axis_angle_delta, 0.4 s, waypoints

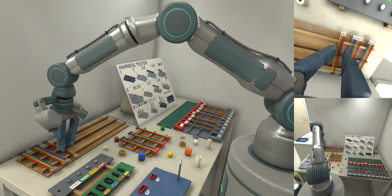R 689 235 41, 1 7 -100, 7 100 7, 20. Base. Camera 165 756 466, 38 -87 -31, -90 -42 8

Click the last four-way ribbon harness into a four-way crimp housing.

position: -0.1 -0.3 -2.3
base: 0.0 0.0 0.0
